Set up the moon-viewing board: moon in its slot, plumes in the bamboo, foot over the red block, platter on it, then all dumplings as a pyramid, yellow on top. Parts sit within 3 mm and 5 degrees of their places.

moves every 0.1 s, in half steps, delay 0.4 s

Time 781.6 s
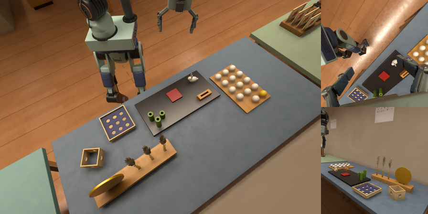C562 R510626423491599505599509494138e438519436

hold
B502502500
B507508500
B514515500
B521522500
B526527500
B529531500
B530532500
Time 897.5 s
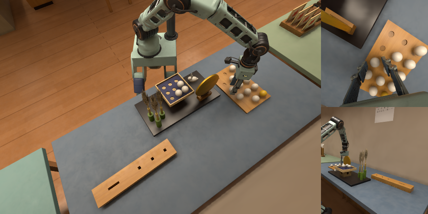C562 R586681374500600500522500598052e511569391

hold
R497498499500500500500
R500500500
R500500500
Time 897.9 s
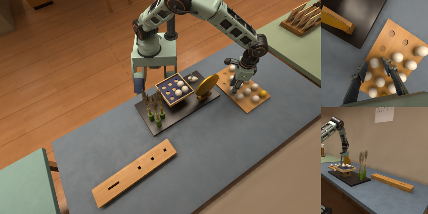C562 R586682374500600500522500598052e511569391

hold
R500496500500500500495
R498484501
R493468507
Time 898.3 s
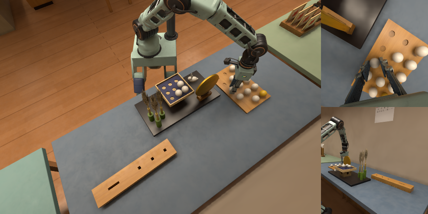C562 R586682374501600500522500598035e511569391

R474450526
R454442543
R438442556
R432448558
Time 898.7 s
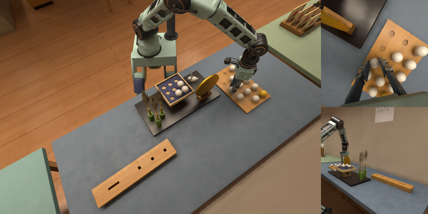C562 R586681374500600500522500598035e511568392

R422454550
R412456540502502503500
R407460522
R401464504
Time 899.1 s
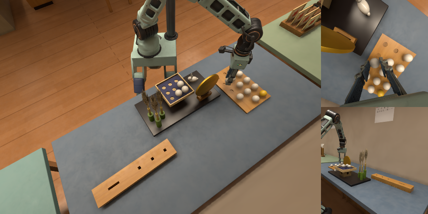C562 R577669383501600499522501598035e501557400

R396470490
R396474486
R396480481
R396486481501502502500
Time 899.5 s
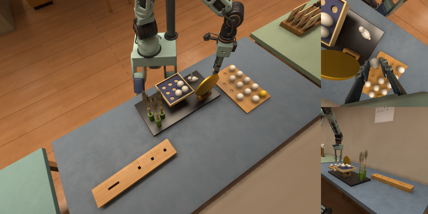C562 R559660391501600499522501597035e486546417

R399494479
R404500480
R415508483
R432514486
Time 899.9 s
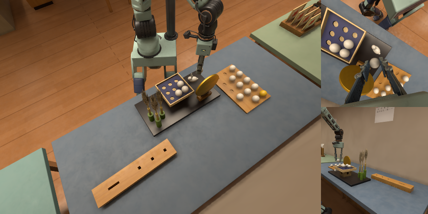C562 R536654388501600499523500597035e477541438

R453520490
R472522494
R488520496
R496514498500500500500
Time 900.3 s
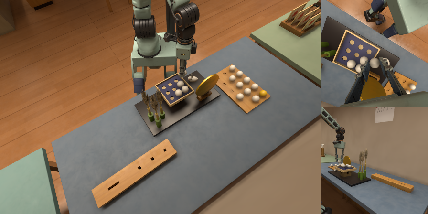C562 R515654384501600500523500597035e475541449

R500508500
hold
hold
R500500500
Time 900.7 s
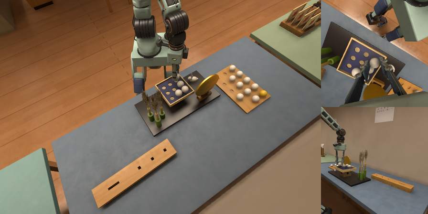C562 R508658382500600500523500597035e475541448

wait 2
R500510500
R501520502
R501516502
R500508500500500500510
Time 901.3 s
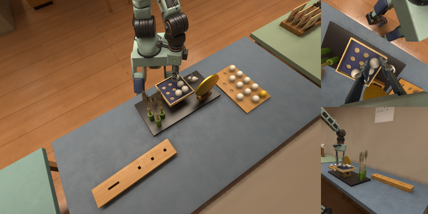C562 R508660382500600500523500597035e475541447

R500504500500500500507
hold
hold
R500496500
